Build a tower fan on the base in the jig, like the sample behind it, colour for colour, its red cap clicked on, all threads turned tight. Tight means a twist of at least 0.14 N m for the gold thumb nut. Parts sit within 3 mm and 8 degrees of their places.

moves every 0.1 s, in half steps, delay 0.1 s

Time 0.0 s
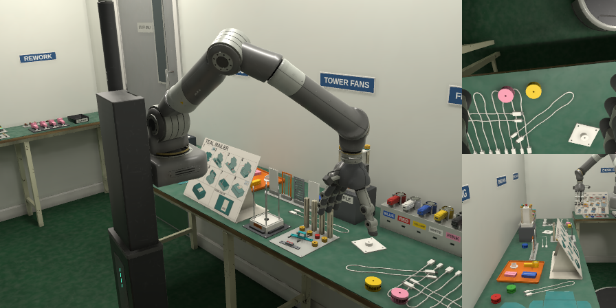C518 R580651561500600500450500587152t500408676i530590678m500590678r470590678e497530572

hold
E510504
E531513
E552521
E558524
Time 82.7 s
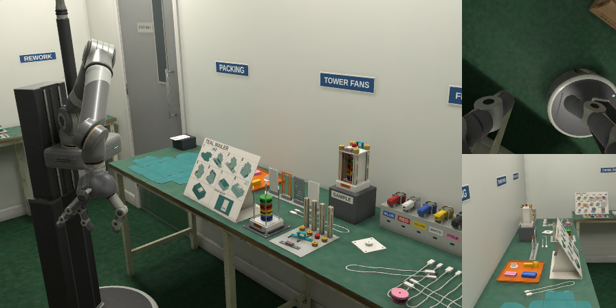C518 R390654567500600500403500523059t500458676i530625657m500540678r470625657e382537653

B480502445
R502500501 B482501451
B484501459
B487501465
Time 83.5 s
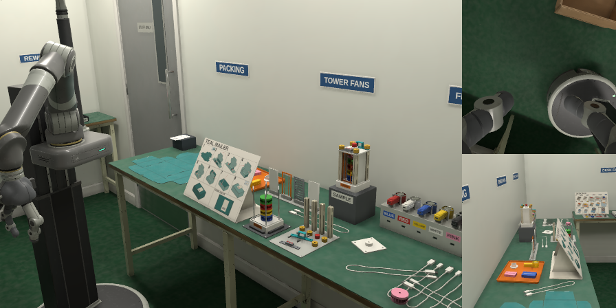C518 R337654561500600500412500548059t500458676i530625657m500540678r470625657e351537646

R504500500 B506501497
R502500500 B513501495
B520501490
B527500485
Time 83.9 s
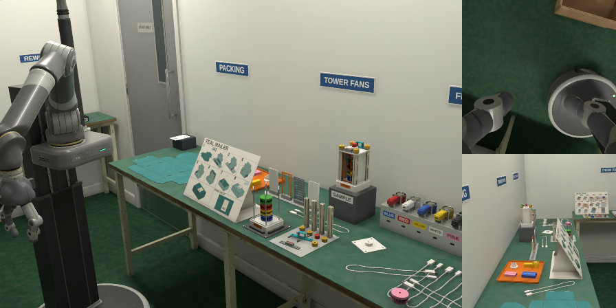C518 R339654560500600500412500548059t500458676i530625657m500540678r470625657e353537645

B534500481
B540500480
B546499478
R500500500 B552499476
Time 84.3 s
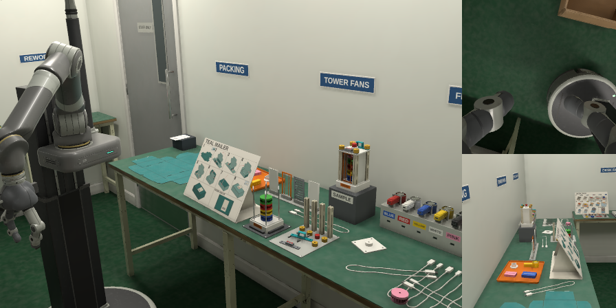C518 R344654550500600500414500552059t500458676i530625657m500540678r470625657e362537635

B556499476
B560498474
B564498471
B567498472
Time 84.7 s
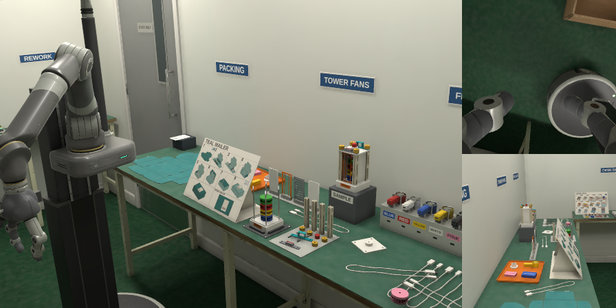C518 R352654536500600500417500556059t500458676i530625657m500540678r470625657e376537617

B569497472
B570497472
B571497474
B570497475
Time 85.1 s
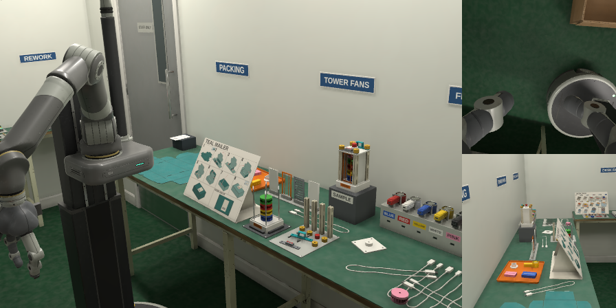C518 R360654512499600500423500564059t500458676i530625657m500540678r470625657e391537593

B569498476
B568498478
B566498476
B562498477
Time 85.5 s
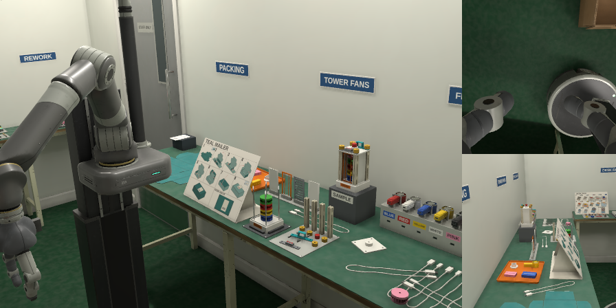C518 R368654489500600500428500570059t500458676i530625657m500540678r470625657e405537568

B557498480
B553498482
B548498484
R502500500 B543499487
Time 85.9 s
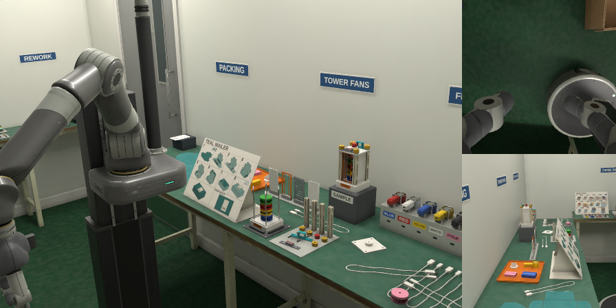C518 R372654470500600500434500575059t500458676i530625657m500540678r470625657e414537546

B537499489
B530499490
B523499492
B516499496
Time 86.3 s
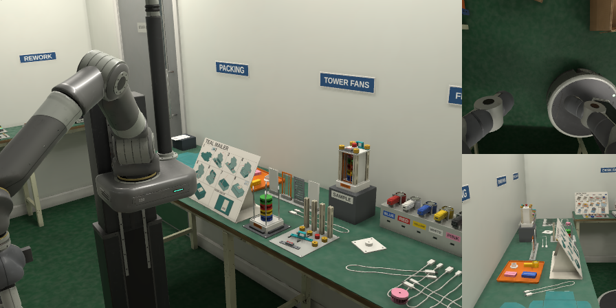C518 R375654457499600500437499577059t500458676i530625657m500540678r470625657e420537531

B508499498
B502499500
B501499503
B501499509
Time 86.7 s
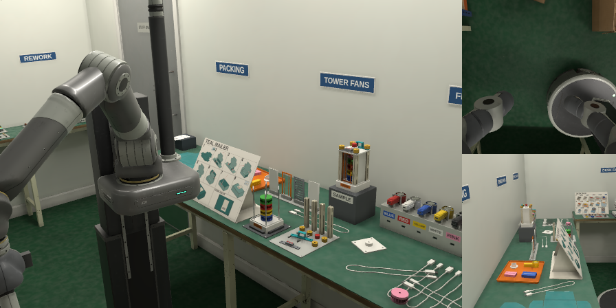C518 R377654454500600500437500578059t500458676i530625657m500540678r470625657e422537527

B502499517
R502500499 B503499524
B504499530
R502500500 B505499536
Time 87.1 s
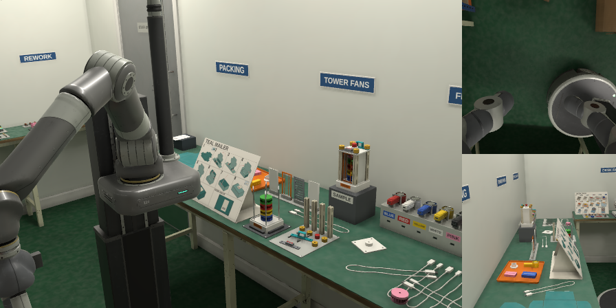C518 R385654452500600500433500575059t500458676i530625657m500540678r470625657e427537527

B506500542
B506500549
B507500554
B508500558
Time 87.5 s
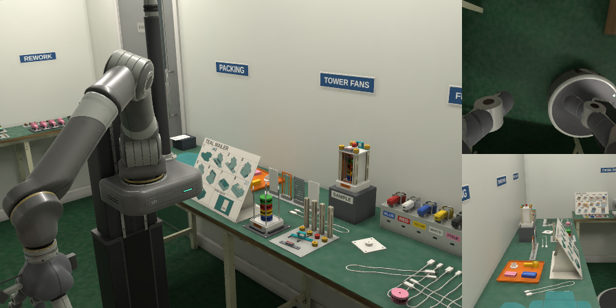C518 R407654447500600500425500566059t500458676i530625657m500540678r470625657e439537528

R502500500 B509500563
B509500568
B509500572
B510500575
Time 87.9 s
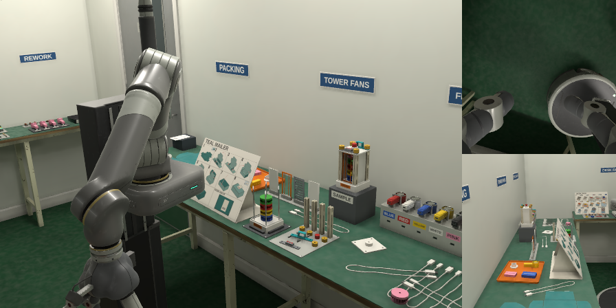C518 R435654446500600500415500553059t500458676i530625657m500540678r470625657e456537531

B511500578
B511500582
R502500500500498500500 B511500585
B511500586
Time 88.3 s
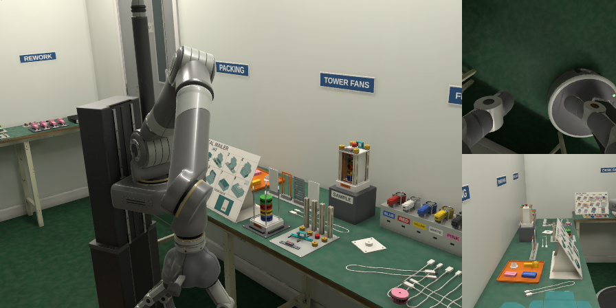C518 R474654452500600500405500533059t500458676i530625657m500540678r470625657e476537540

B511500587
B512500588
B512500588
B512500588
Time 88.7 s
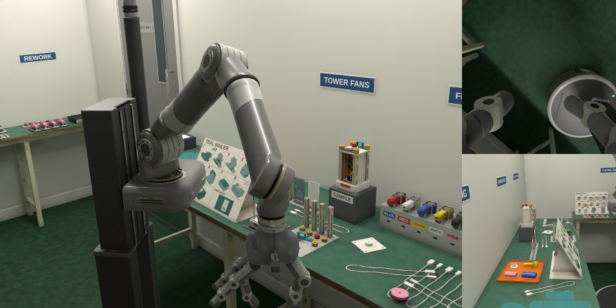C518 R520654472500600500400500504059t500458676i530625657m500540678r470625657e495537555

B511500587
B511500586
B511500584
B511500581
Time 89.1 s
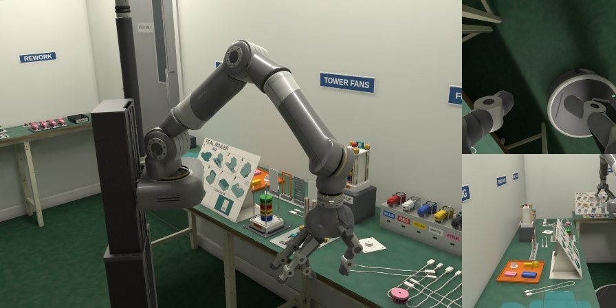C518 R555654500500600500402500478059t500458676i530625657m500540678r470625657e510537574

B511500579
B510500575
B510500572
B509500567
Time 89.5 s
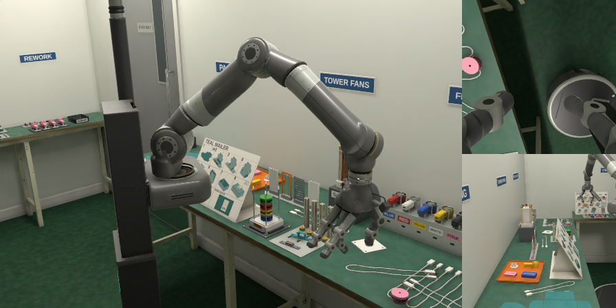C518 R580654533500600500410499456059t500458676i530625657m500540678r470625657e519537594

B509500562
B508500557
B507500552
R497500499 B506500546
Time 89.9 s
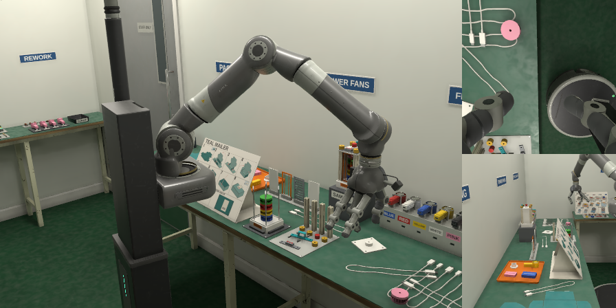C518 R594654562500600500420499441059t500458676i530625657m500540678r470625657e522537611

B506500539
B505500533
R501500498500502500500 B504499527
B503499520
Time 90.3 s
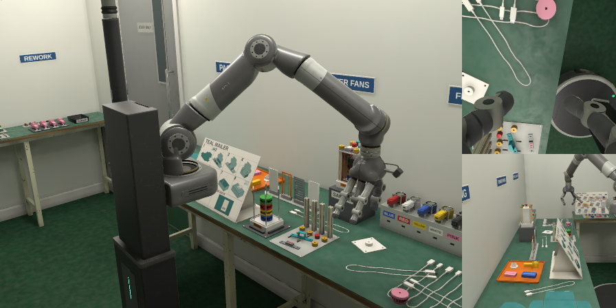C518 R599654581500600499427500432059t500458676i530625657m500540678r470625657e523537622

B502499513
R500500498 B502499506
hold
hold
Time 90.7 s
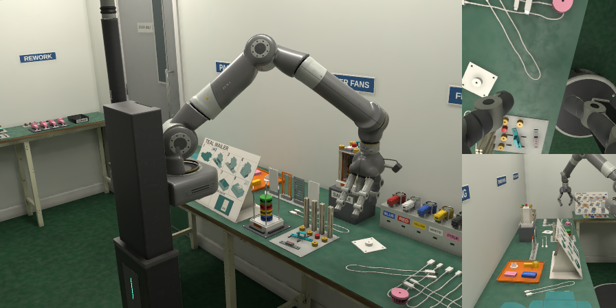C518 R601654590500600499430499429059t500458676i530625657m500540678r470625657e523537627

hold
hold
B500500500 E508503
E532512
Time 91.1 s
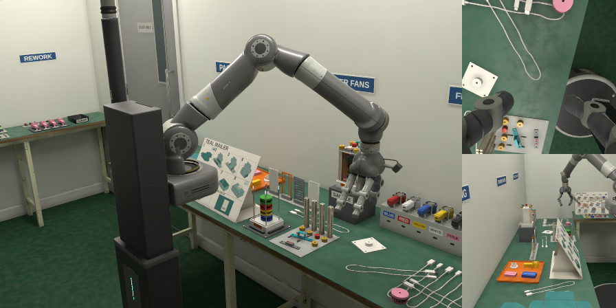C518 R601654590500600499430499429059t500458676i530625657m500540678r470625657e523537627

E564524
E589534
E596537
E582532
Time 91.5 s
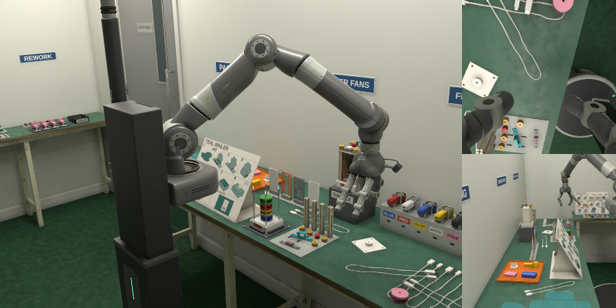C518 R601654590500600499430500428059t500458676i530625657m500540678r470625657e523537627

E552520
hold
hold
hold
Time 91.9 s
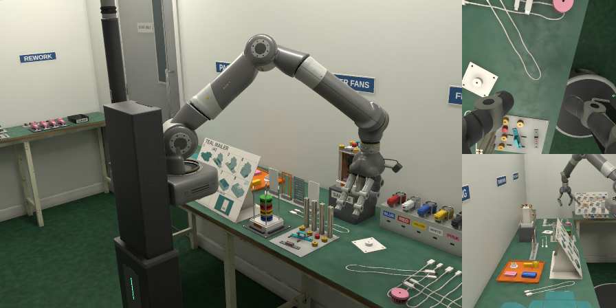C518 R601654590500600499430499428059t500458676i530625657m500540678r470625657e523537627

hold
hold
hold
R497498516t500505500m500495500
R492496535t500512500m500488500
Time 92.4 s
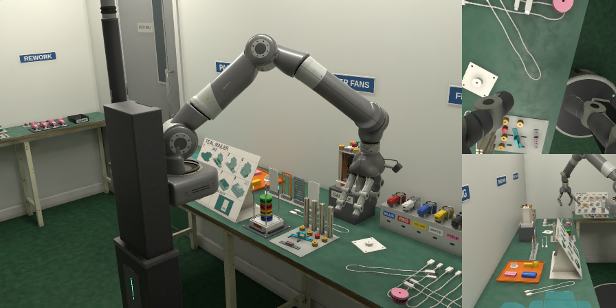C518 R601654590500600499430499429059t500458676i530625657m500540678r470625657e523537627

R487506561497504501500t500512500m500488500
R482522583t500504500m500497500
R481532593499504502500t500504499i500498502m500494498r500499501
R481532593499506502500t500503500i500501500m500496500r500500499
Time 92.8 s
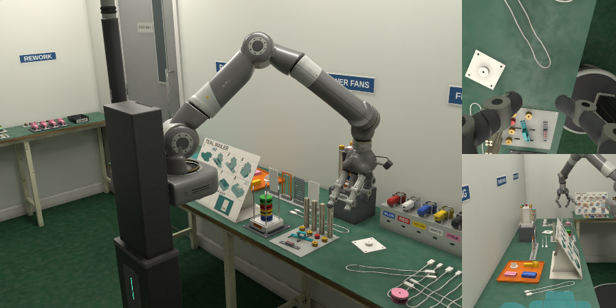C518 R599656603499600499429499430038t500468676i530625657m500530678r470625657e520535634

R479534590499506502500i500500501m500496499r500499500
R479536590499504502500t500506499i500495504m500491498r500498502
R481538591499504502500t500501500i500499500m500499500r500503497
R481536591497504501500t500504499i500499501m500494499r500503497
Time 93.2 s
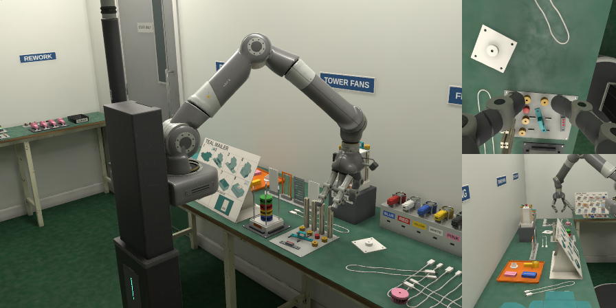C518 R594665626498600498426497433027t500472675i530621660m500523677r470620661e518537645

R481536591497504501500t500499500i500504497m500503501r500504496
R480536590499506502500t500503500i500501500m500497500r500503497
R483534581t500500501i500501499m500503501r500505496
R485532567500502500500
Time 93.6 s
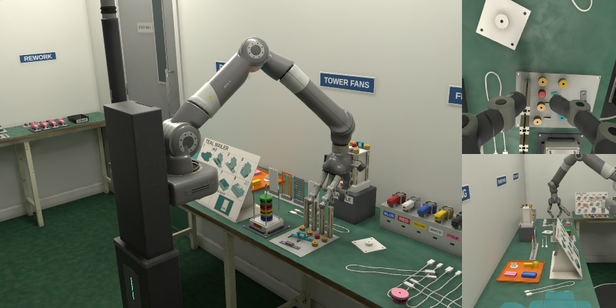C518 R589673646496600497423495436025t500474675i530624658m500522677r470619662e516541657

R490524547m500503501
R495516528r500504496
R498506512
Rr500503497e504498493
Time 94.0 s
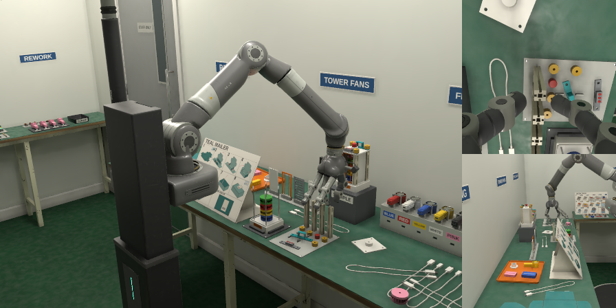C518 R588678655496600496423495437028t500473676i530624657m500524678r470622659e515544663

R500500500r500504496
hold
hold
R494508498499502502500
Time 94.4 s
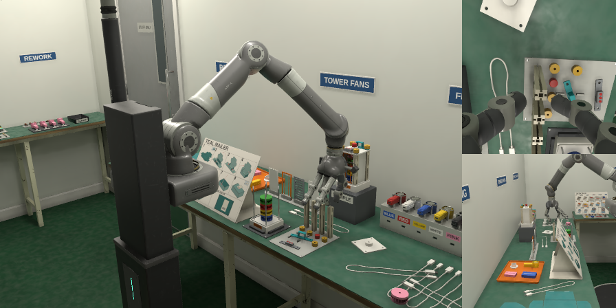C518 R588678655496600497423495436028t500473676i530624657m500524678r470622660e515544662

R490520499r500505496
R494530500
R498534499r500503497
R501528498
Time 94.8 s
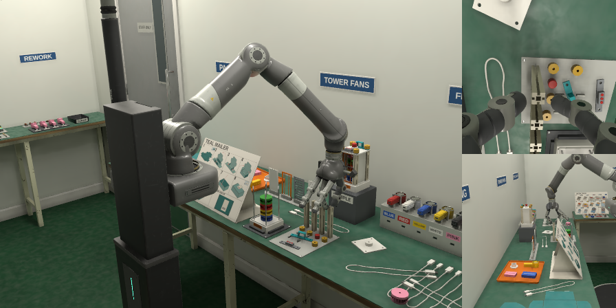C518 R586683655496600496422494437028t500473676i530624657m500524678r470625657e516546663

R500520500r500499500
hold
hold
Rr500501500
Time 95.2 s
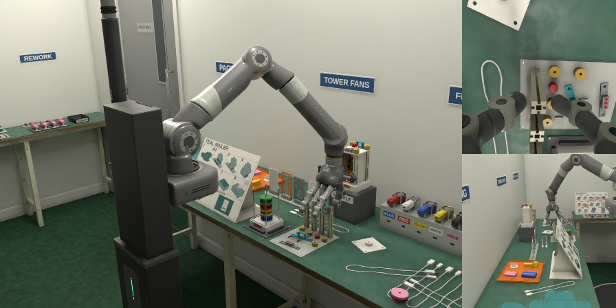C518 R586686655496600496422494437028t500473676i530624657m500524678r470624657e518549663

R500500500r500500501
Rt500504500m500496500r500500501
Rt500505500m500495500
Rt500505500m500495500
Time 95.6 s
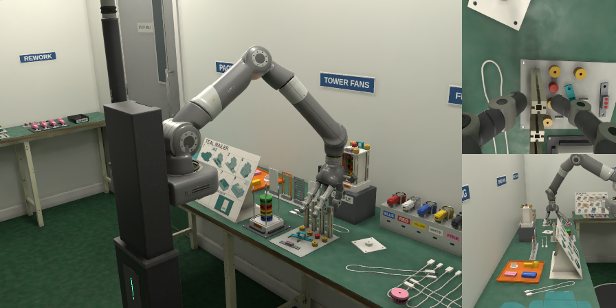C518 R586686655496600496422494437025t500475676i530624657m500523678r470625657e518549663

Rt500505500m500495500
Rt500505500m500495500
Rt500505500m500495500
Rt500505500m500495500
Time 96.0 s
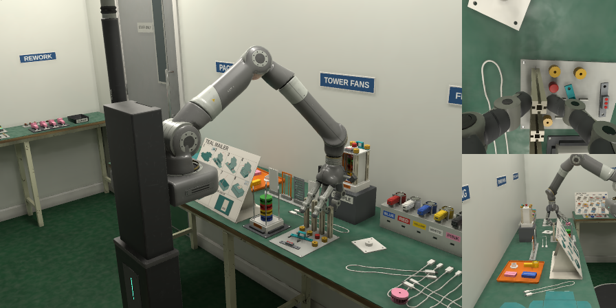C518 R586686655496600496422494437014t500480676i530624657m500517678r470623658e518549663

Rt500503498i500499501m500494497r500501499
Rt500507496i500493506m500487494r500497502
Rt500511495m500482492r500493506
Ri500492506m500484493r500491507
Ri500492506m500484493r500493505
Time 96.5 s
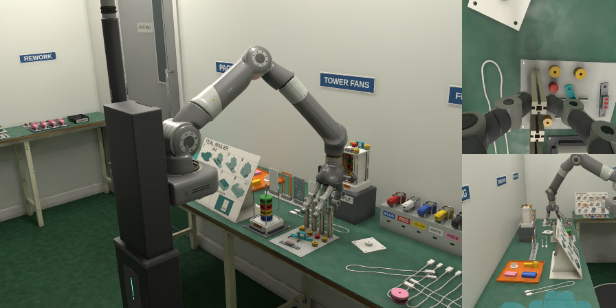C518 R586686655496600496422494437011t500481675i530620661m500515678r470618663e518549663

Ri500492506r500494504
Ri500492505r500494504
Ri500492505r500493504
R500496500i500492505r500494504
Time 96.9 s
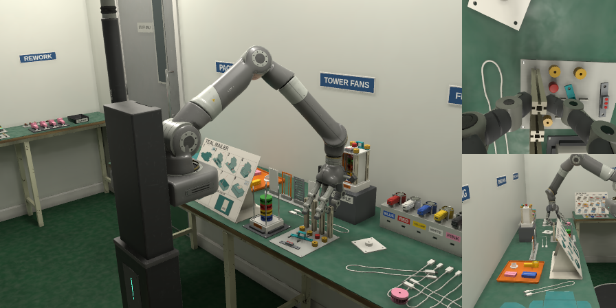C518 R586686655496600496422494437010t500482675i530610668m500515677r470610669e518549663

R500482500i500492505r500495503
R500466500i500492504r500496502
R498454499
R500442500
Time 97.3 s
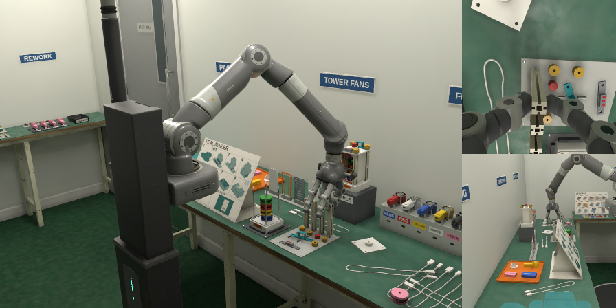C518 R586683655496600496422494437010t500482675i530600674m500515677r470602673e517546663

R501428498i500496501r500497501
R500416500
R497406501r500496502
R494402504r500496502
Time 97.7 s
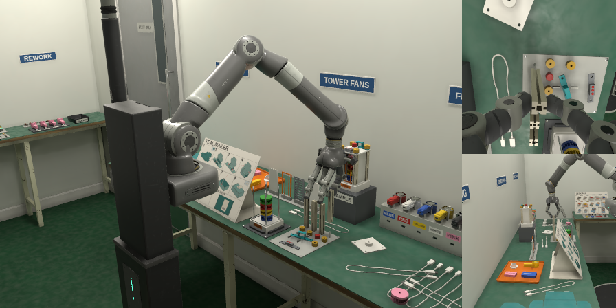C518 R586667655496600496422495437010t500482675i530595676m500515677r470599675e510538661

R473412516
R450428529
R430450544e434454488
R419470550e434460490
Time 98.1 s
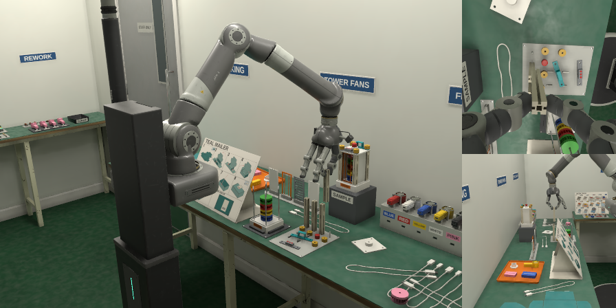C518 R580648658496600497422495437010t500482675i530594676m500515677r470595676e498528659

R414480553499498502500
R413482555
R413482555
R414482553
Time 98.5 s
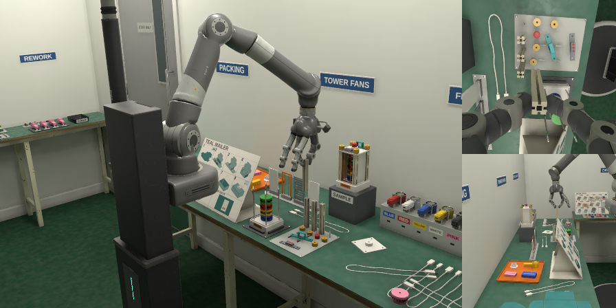C518 R562642670496600497423495437010t500482675i530594676m500515677r470595676e483519656

R420484547
R433488542
R454496531
R473502518
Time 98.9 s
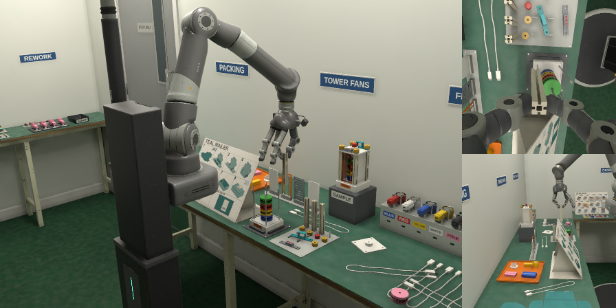C518 R544638680496600496423495437010t500482675i530594676m500515677r470595676e471514652

R487502508
hold
hold
hold
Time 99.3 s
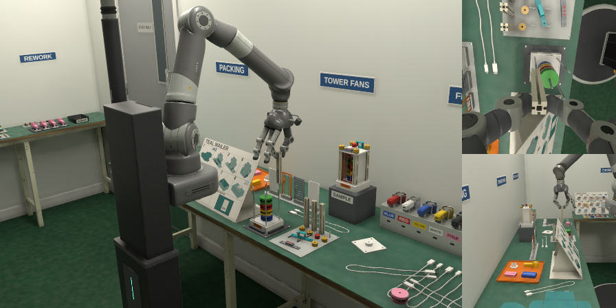C518 R540639683496600496423494437010t500482675i530594676m500515677r470595676e470513652

hold
R499502497
R497506497
R496508499
